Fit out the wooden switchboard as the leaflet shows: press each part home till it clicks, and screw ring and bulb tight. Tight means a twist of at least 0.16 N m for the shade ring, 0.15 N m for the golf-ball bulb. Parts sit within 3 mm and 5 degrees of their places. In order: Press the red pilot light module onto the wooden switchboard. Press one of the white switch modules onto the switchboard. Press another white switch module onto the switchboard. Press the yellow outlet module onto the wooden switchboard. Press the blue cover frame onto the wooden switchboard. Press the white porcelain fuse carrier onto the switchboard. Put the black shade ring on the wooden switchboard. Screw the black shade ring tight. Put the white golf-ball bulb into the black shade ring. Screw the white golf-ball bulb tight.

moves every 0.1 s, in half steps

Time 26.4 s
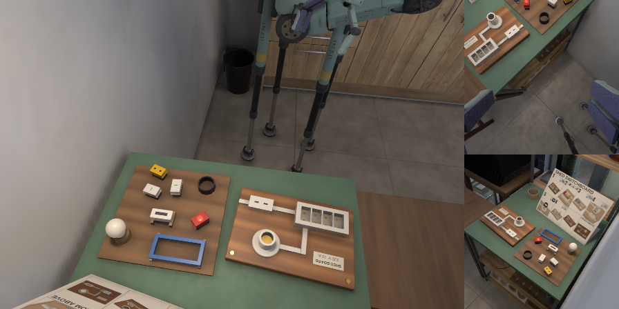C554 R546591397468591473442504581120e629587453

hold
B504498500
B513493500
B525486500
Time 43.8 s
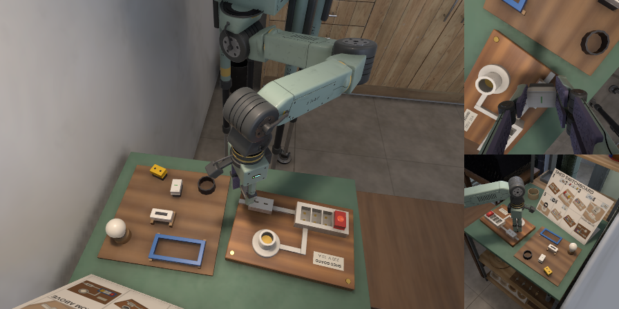C554 R505642327499600500467500594039e566599389

R620500475499544498500e540486548
R619500478499544498500e536502541
R621502477500546500500
R620502475500544500500
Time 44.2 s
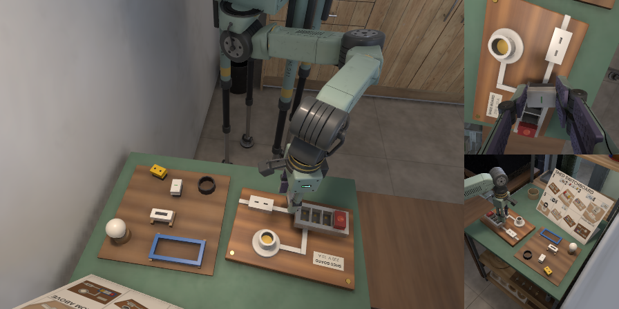C554 R531642322499600500499500600039e574599398

R616510476499542498500e519498528
R609520479499540498500e513490523
R575532485499528498500
R539540490499516498500
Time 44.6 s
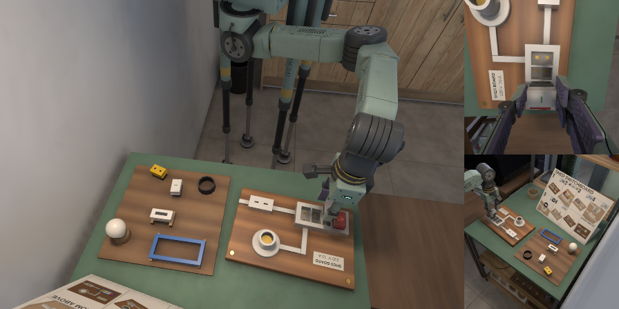C554 R551647318499600501523500597039e578600403

R511528496
hold
hold
hold
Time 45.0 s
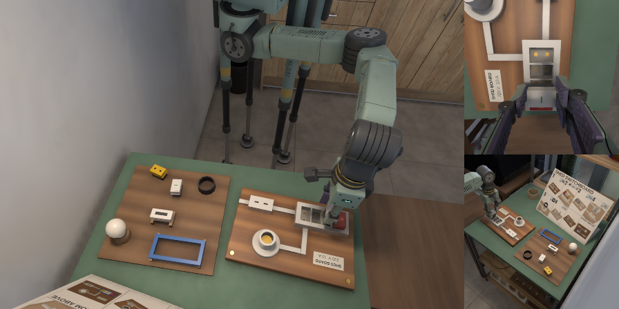C554 R552650318500600500525500597039e578601403

R499508498
R498516501
R498520501
R500518500
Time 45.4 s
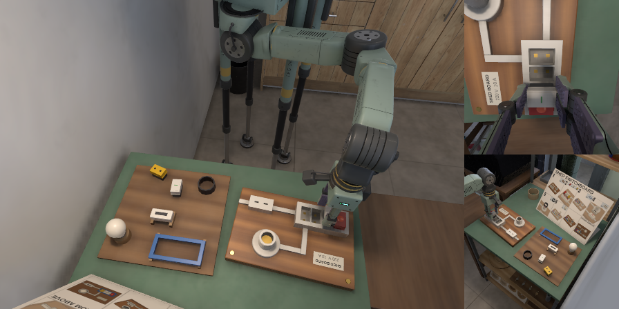C554 R551653318500600500525500597039e579603403

R500520500
R500522500
R500526500
R500532500
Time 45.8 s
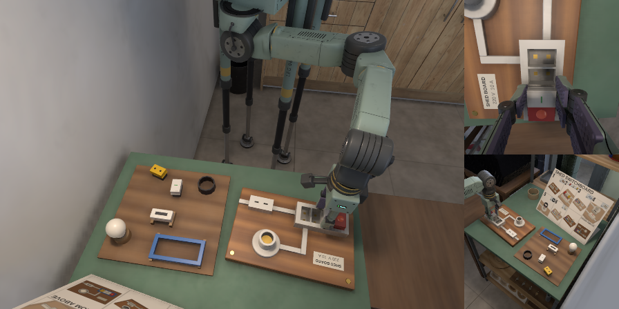C554 R551656318500600500525500597039e579604403

R500524500
hold
R500508500
R500500500
R500498500
